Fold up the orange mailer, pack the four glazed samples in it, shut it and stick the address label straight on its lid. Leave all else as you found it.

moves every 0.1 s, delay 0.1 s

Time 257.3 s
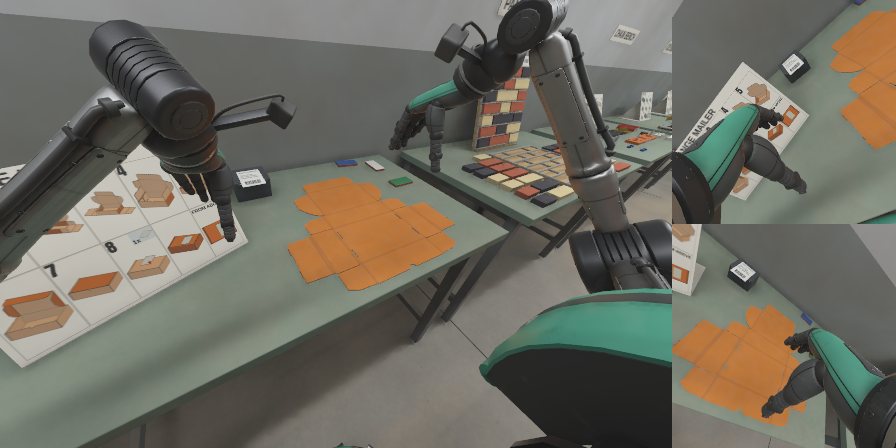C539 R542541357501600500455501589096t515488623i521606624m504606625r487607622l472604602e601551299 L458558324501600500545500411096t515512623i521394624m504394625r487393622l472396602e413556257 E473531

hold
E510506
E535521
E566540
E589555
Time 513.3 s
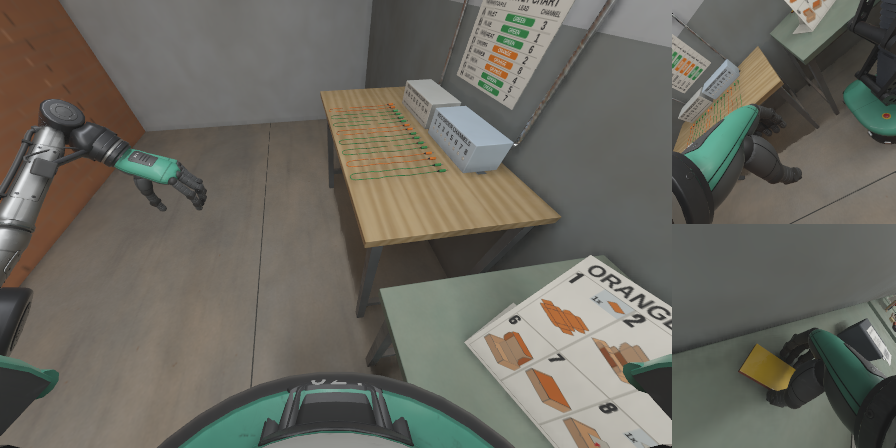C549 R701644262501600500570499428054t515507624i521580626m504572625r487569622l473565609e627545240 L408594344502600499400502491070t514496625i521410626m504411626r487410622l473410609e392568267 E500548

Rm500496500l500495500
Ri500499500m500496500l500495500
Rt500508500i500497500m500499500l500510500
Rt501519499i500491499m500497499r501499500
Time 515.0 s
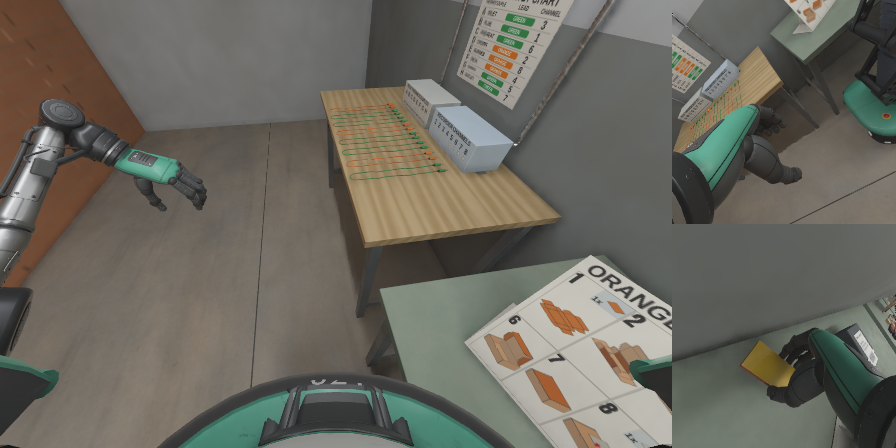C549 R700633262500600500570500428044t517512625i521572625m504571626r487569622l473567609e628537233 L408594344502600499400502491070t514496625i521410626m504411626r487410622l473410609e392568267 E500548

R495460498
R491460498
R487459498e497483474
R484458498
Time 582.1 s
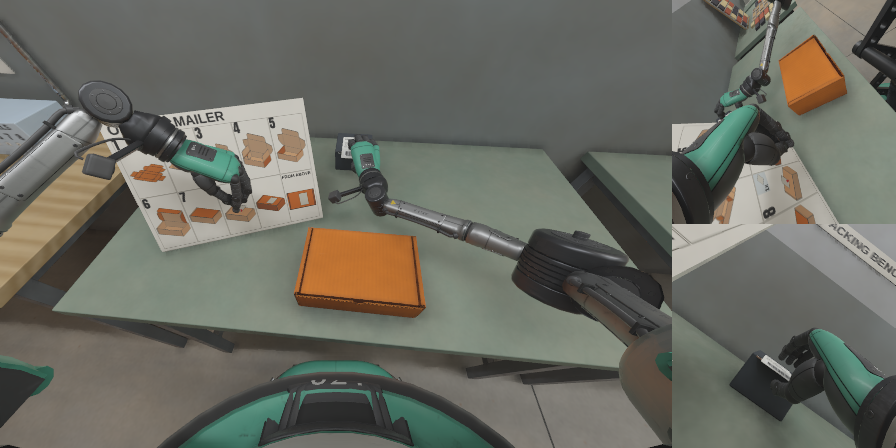C553 R515606393490558581488418556034t515522624i521571625m504572625r488572621l473574609e580573283 L449585326500600500400500492000t513449621i522451625m502451625r487449622l473447609e384560258 E500548

hold
hold
hold
hold
R500499500
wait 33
R501500502t500504500i500495500m500495500r500495500l500495500
R501500504
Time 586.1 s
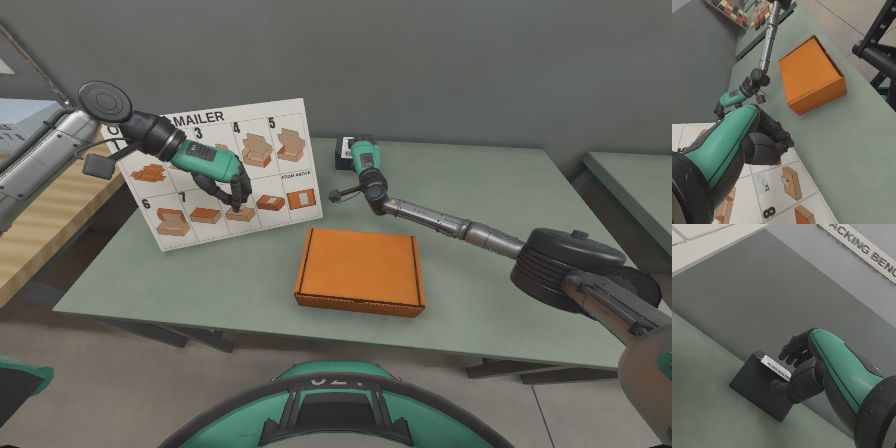C553 R515606394490558581487418556034t515522624i521571625m504571625r488572621l473574609e580573284 L449585326500600500400500492000t513449621i522451625m502451625r487449622l473447609e384560258 E500548

Rt500504500i500495500m500495500r500495500l500495500
Rt500504500i500495500m500495500r500495500l500495500
Ri500495500m500495500r500495500l500495500
Rt500504500i500495500m500495500r500495500l500495500
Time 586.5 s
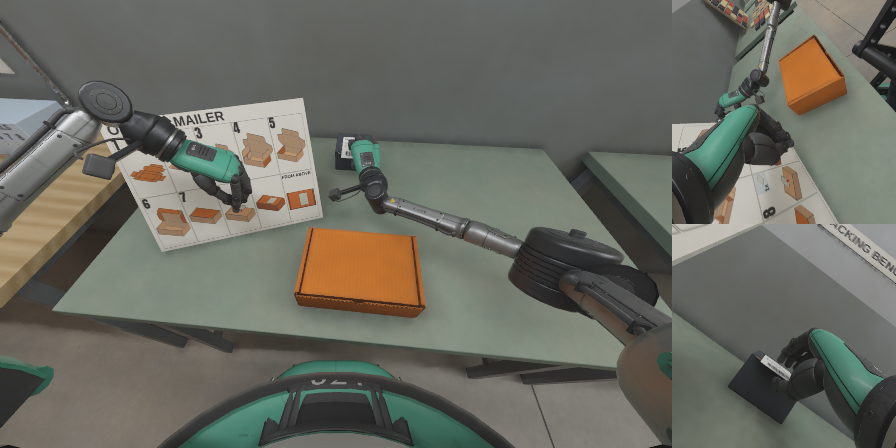C553 R515606395490558581487418556022t515528624i521564625m504564625r488565622l473567609e579573284 L449585326500600500400500492000t513449621i522451625m502451625r487449622l473447609e384560258 E500548

Rt500504500i500495500m500495500r500495500l500495500
Rt500504500i500495500m500495500r500495500l500495500
Rt500504500i500495500m500495500r500495500l500495500
Rt500504500i500495500m500495500r500495500l500495500
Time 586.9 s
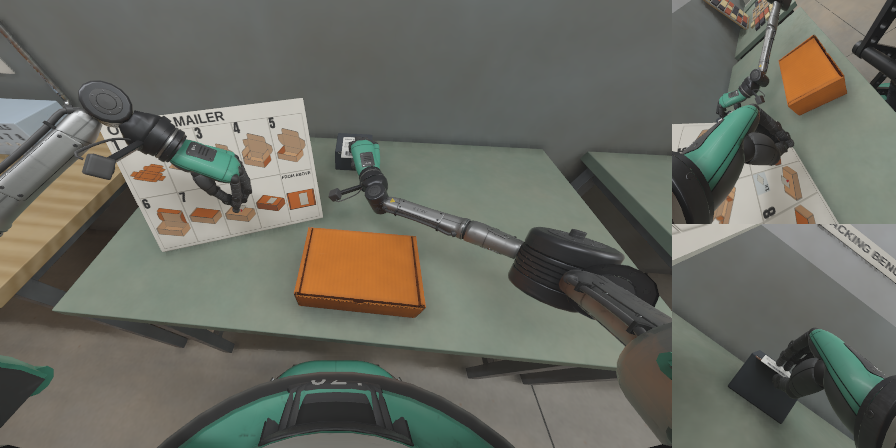C553 R515606395490558581488418556011t515532624i521558625m504558625r488558622l473561609e579573284 L449585326500600500400500492000t513449621i522451625m502451625r487449622l473447609e384560258 E500548

Rt500504500i500495500m500495500r500495500l500495500
Rt500504500i500494500m500495500r500495500l500495500
Rt500504500m500496500l500496500
Rt500501500i500498499m500499500r500496500l500496500
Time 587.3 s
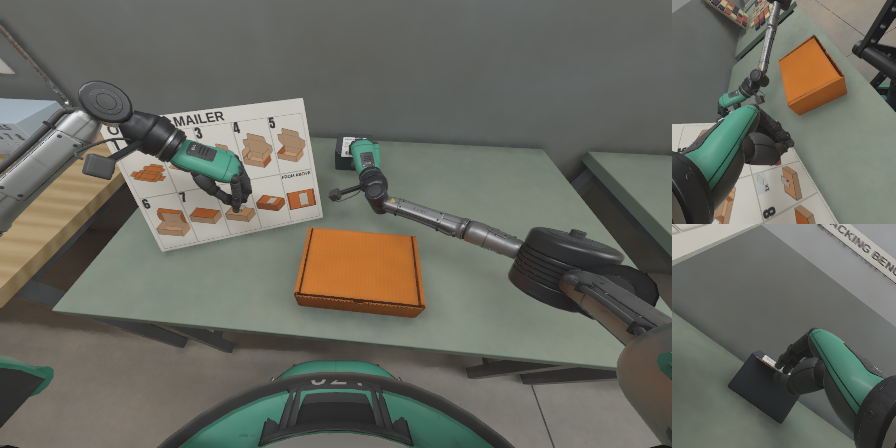C553 R515606395490558581488418556002t515536625i521553626m504552626r487552622l473555609e579573284 L449585326500600500400500492000t513449621i522451625m502451625r487449622l473447609e384560258 E500548

Rt500507498i500496498m500499499r500495500l500495500
Rt501512496i500494497m500498498
Rt501516494i499494497m500497498
Rt501514495i499494497r501497499
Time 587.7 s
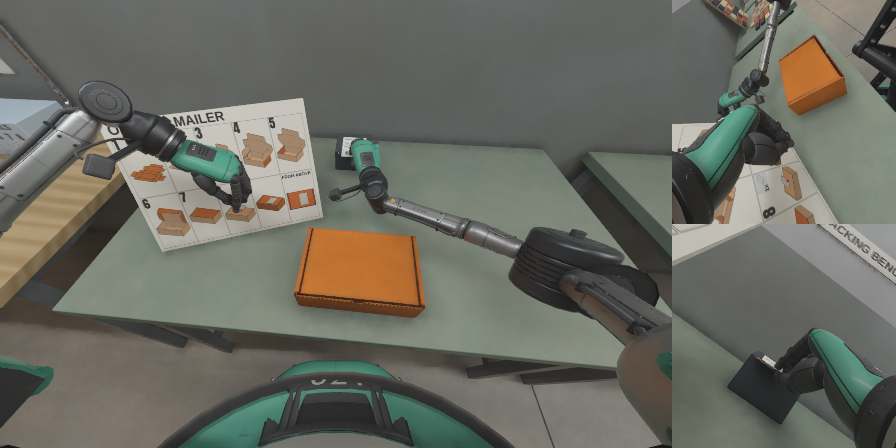C553 R515606395490557581488418556000t516537624i521551626m504551625r487548622l473549609e579573284 L449585326500600500400500492000t513449621i522451625m502451625r487449622l473447609e384560258 E500548

Ri499494497
Ri500493497
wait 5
R500497499
R500492499
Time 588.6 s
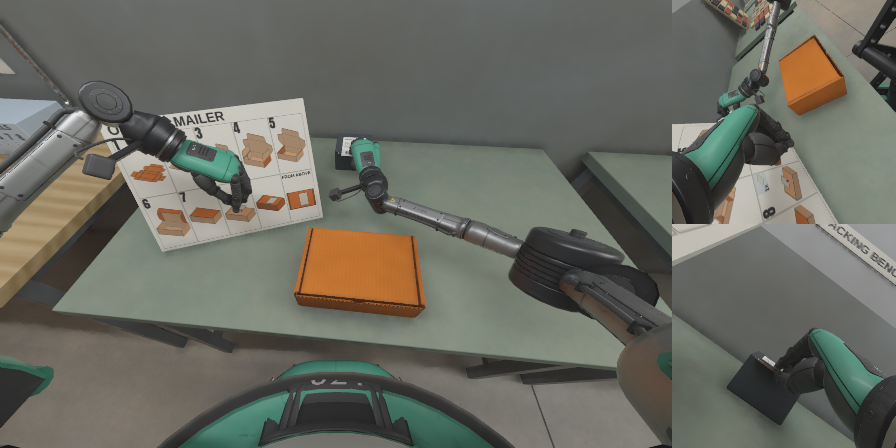C553 R515605395490557582488418556000t516538624i521551626m504551624r488547622l473549609e579573284 L449585326500600500400500492000t513449621i522451625m502451625r487449622l473447609e384560258 E500548

R500489499
R499487499i499494497m501500500
R500486499e505493503
R500485500i499497498m500498499e506492503
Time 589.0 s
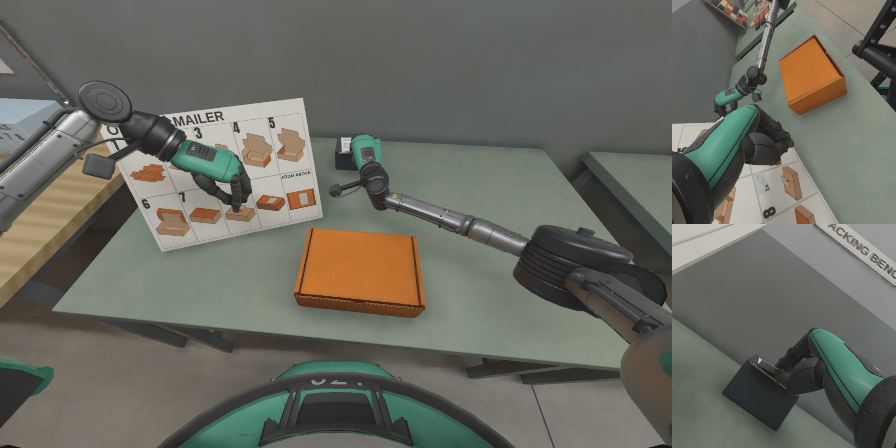C553 R515602395490558581488418556000t515539624i521549625m504551625r488545621l473549609e581572284 L449585326500600500400500492000t513449621i522451625m502451625r487449622l473447609e384560258 E500548

R501482501e506492503
R500479501
R500476500
R500476499
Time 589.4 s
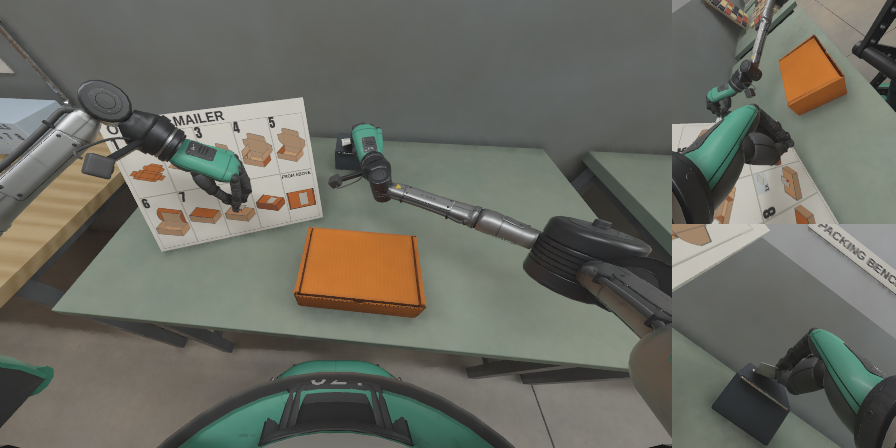C553 R515594395490558581488418556000t515539624i520549625m504552625r488545621l473549609e583568285 L449585326500600500400500492000t513449621i522451625m502451625r487449622l473447609e384560258 E500548

R500472498
R500470498
R500480499e505490503
hold
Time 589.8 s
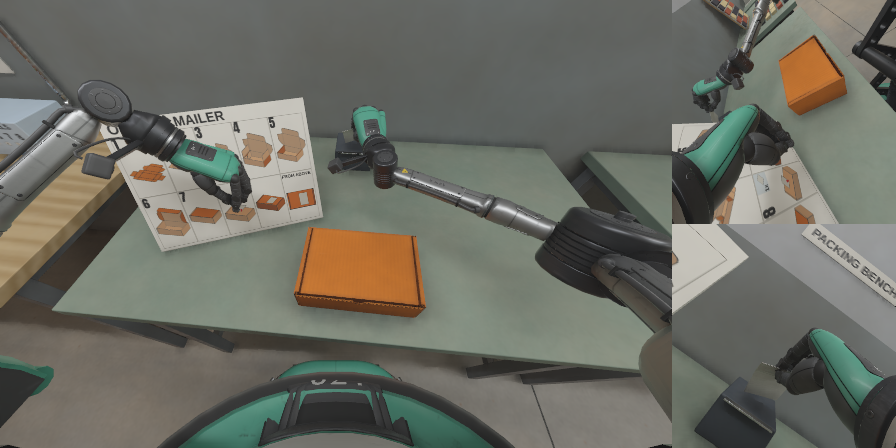C553 R515582395490557581488418556000t514539624i520549625m504552625r488545621l473549609e586564286 L449585326500600500400500492000t513449621i522451625m502451625r487449622l473447609e384560258 E500548

hold
hold
hold
hold
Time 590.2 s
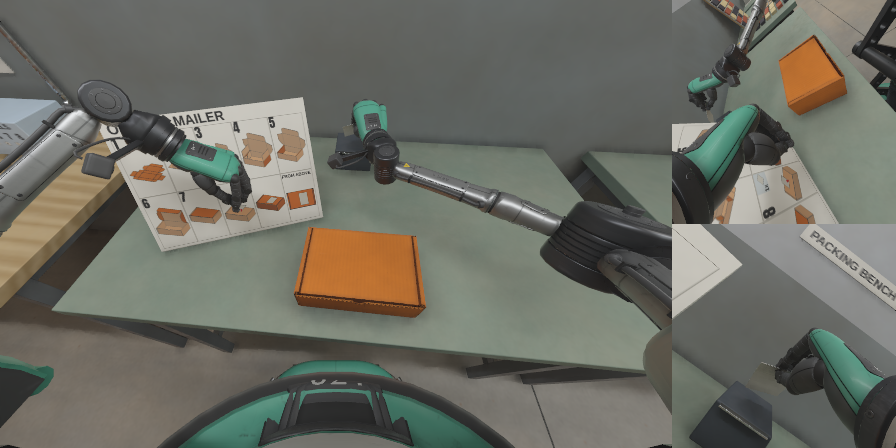C553 R515581395490557581488418556000t514539624i520549625m504552625r488545621l473549609e587563286 L449585326500600500400500492000t513449621i522451625m502451625r487449622l473447609e384560258 E500548

Rt503512496i500497498
hold
hold
hold
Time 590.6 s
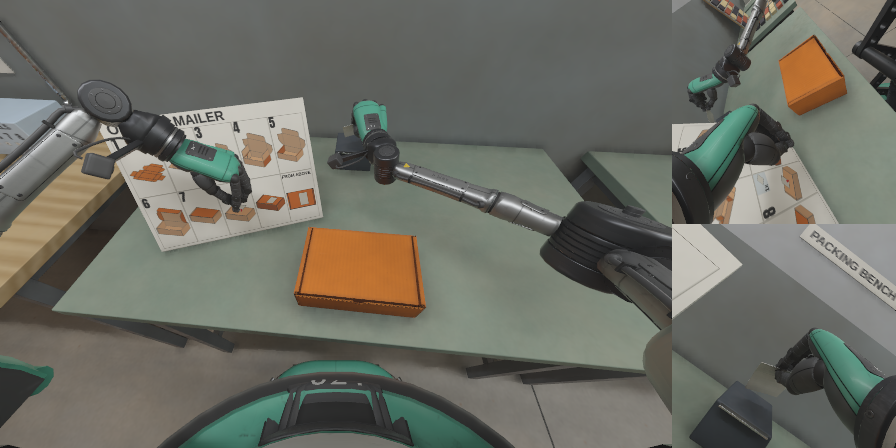C553 R515581395490557581488418556000t515539624i520549625m504552625r488545621l473549609e587563286 L449585326500600500400500492000t513449621i522451625m502451625r487449622l473447609e384560258 E500548

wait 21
Rt504512495i500497498
hold
hold
hold
hold
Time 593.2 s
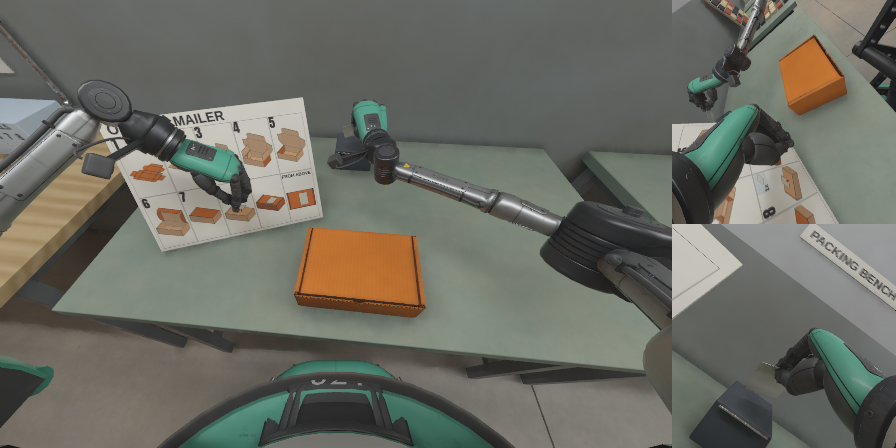C553 R515581395490557581488418556000t515539623i521549625m504552625r488545621l473549609e587563286 L449585326500600500400500492000t513449621i522451625m502451625r487449622l473447609e384560258 E500548

hold
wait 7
B497500500
B488500498
B474501496
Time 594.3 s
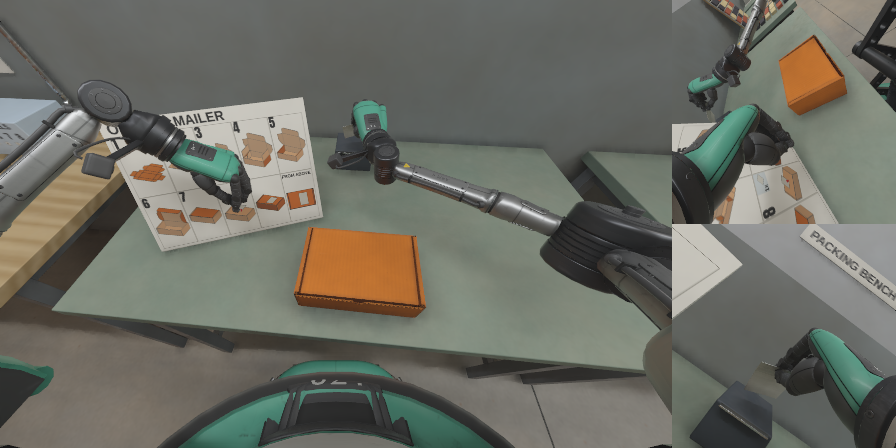C553 R515581394490558581488418556000t515539623i521549625m504552625r488545621l473549609e587563286 L449585325500600499400500492000t513449621i522451625m502451625r487449622l473447609e384560258 E500548

B460501494
B450501492
B443502491
B440502490
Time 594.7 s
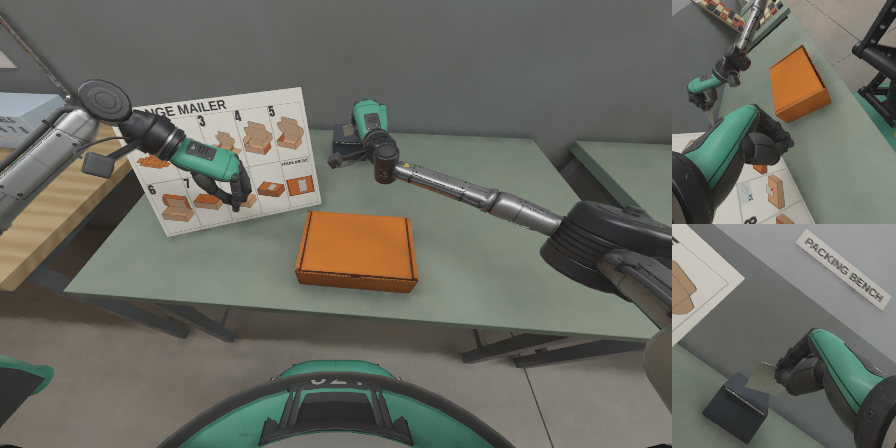C553 R515581394490558581488418556000t515539623i521549625m504552625r488545621l473549609e587563286 L449585325500600499400500492000t513449621i522451625m502451625r487449622l473447609e384560258 E500548

B442502490
B449501492
B458501494
Rt503512496i500498498m501496498 B470501495
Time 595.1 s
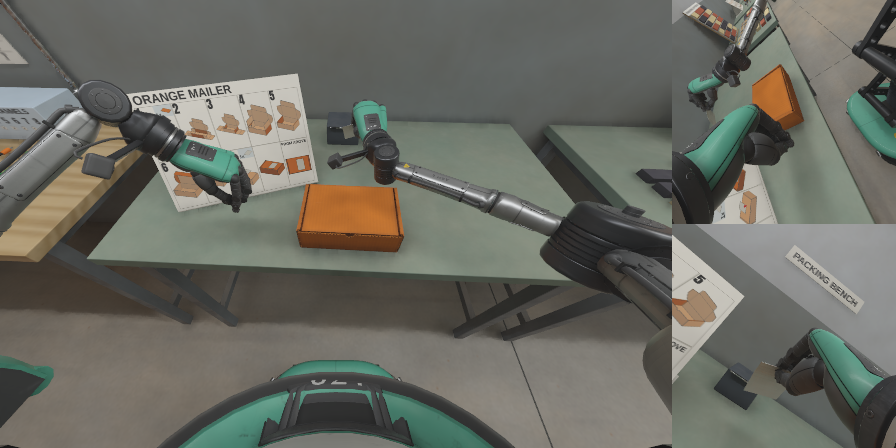C553 R515580395490557581488418556000t515539623i521549625m504552625r488545621l473549609e587563287 L449585326500600500400500492000t513449621i522451625m502451625r487449622l473447609e384560259 E500548

B484501497
hold
hold
hold
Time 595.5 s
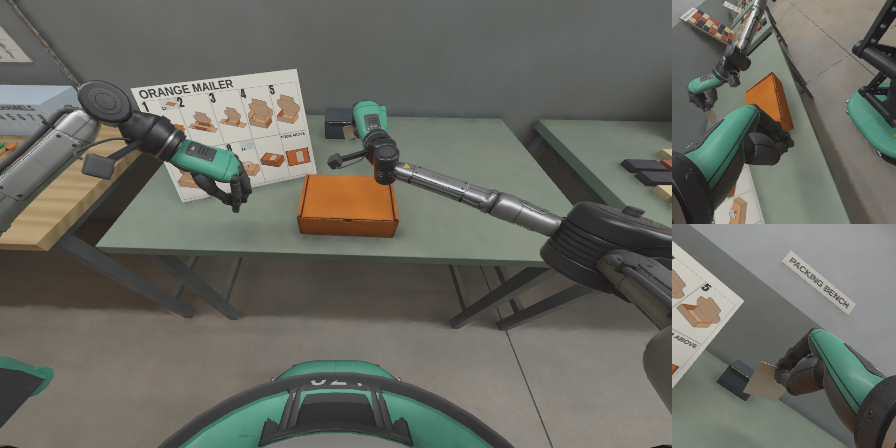C552 R515580395490557581488418556000t515539623i521549625m504551625r488545621l473549609e587563287 L449585326500600500400500492000t513449621i522451625m502451625r487449622l473447609e384560259 E500548

hold
hold
hold
hold
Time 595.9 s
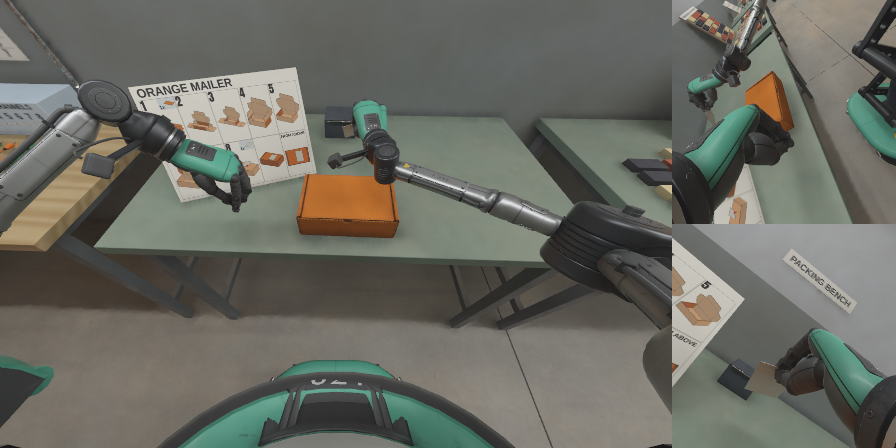C553 R515581395490557581488418556000t515539623i521549625m504551625r488545621l473549609e587563287 L449585326500600500400500492000t513449621i522451625m502451625r487449622l473447609e384560259 E500548

hold
hold
hold
hold
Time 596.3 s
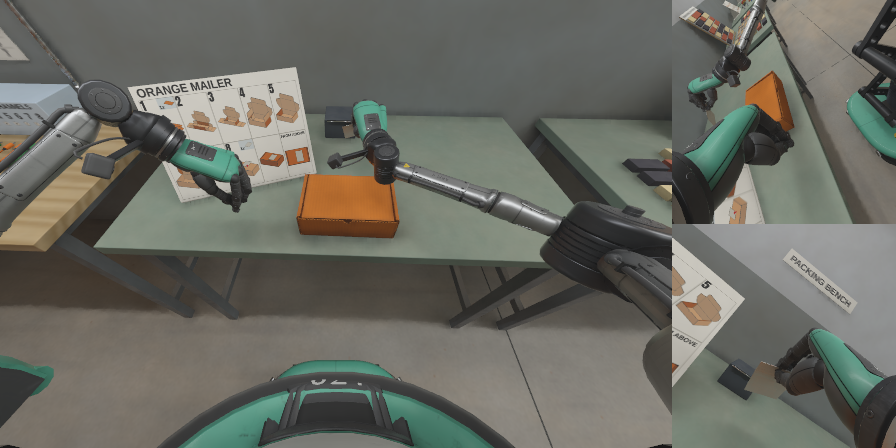C553 R515581395490558581488418556000t515539623i521549625m504551625r488545621l473549609e587563286 L449585325500600499400500492000t513449621i522451625m502451625r487449622l473447609e384560258 E500548

hold
hold
hold
hold
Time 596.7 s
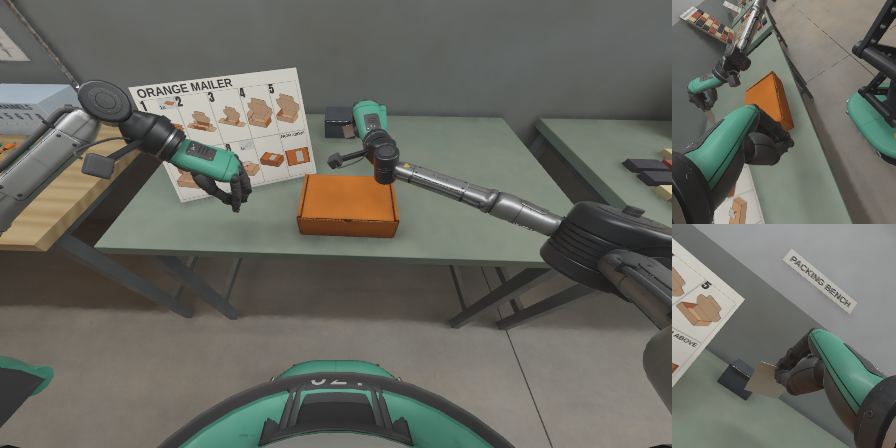C553 R515581395490557581488418556000t515539623i521549625m504551625r488545621l473549609e587563286 L449585326500600500400500492000t513449621i522451625m502451625r487449622l473447609e384560258 E500548

hold
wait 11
Rt504512496i500497498
hold
hold
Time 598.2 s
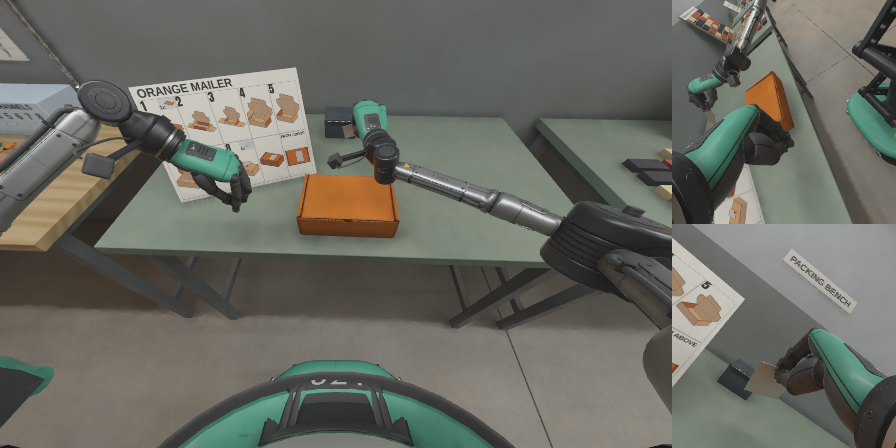C553 R515581395490557581488418556000t516539623i521549625m504551625r488545621l473549609e587563286 L449585326500600500400500492000t513449621i522451625m502451625r487449622l473447609e384560258 E500548

hold
hold
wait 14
R500501480504502504500 L511500509
R500502461507504508500 L522501519500501500500
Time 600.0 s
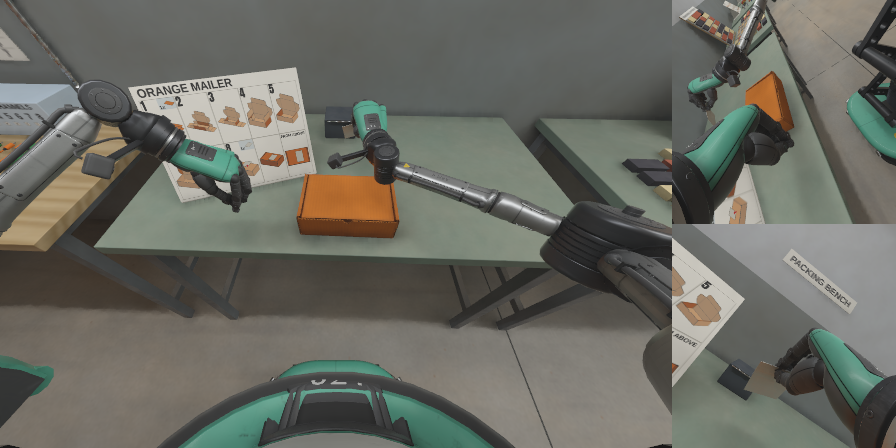C553 R515580394490557582488418556000t516539623i521549625m504551625r488545621l473549609e587563286 L449585326500600500400500491000t513449621i522451625m502451625r487449622l473447609e384560258 E500548

R501503454508504509500e513518481 L528502523
R500502456509504509500e510515483 L528501523
R499503458508504508500 L527501523501501500500
R499504460506503506500 L526502523
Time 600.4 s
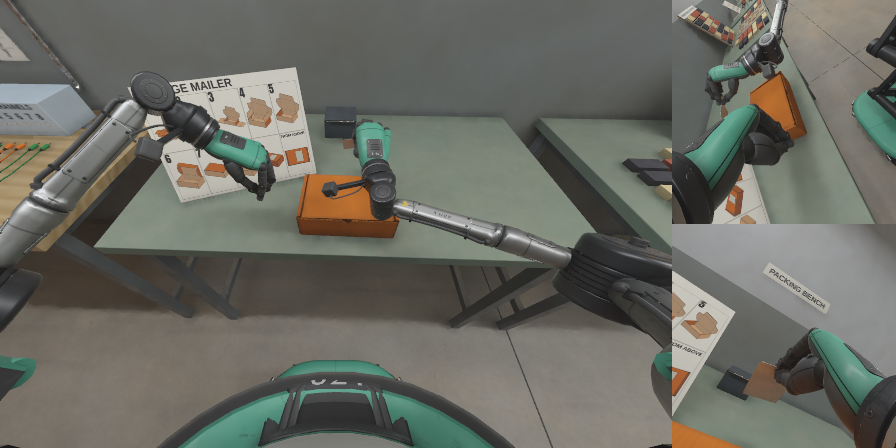C553 R514581375489545588502411546000t516539623i521549625m504551624r488545621l473549609e592570279 L461586336500600499400500493000t513449621i522451625m502451625r487449622l473447609e393564270 E500548

R499505462505502505500 L526502522
R499505463505502505500e505510487 L526501522501501500500
R499506463504502504500e504509488 L526501523
R499507463503502504500e503509487 L526502523
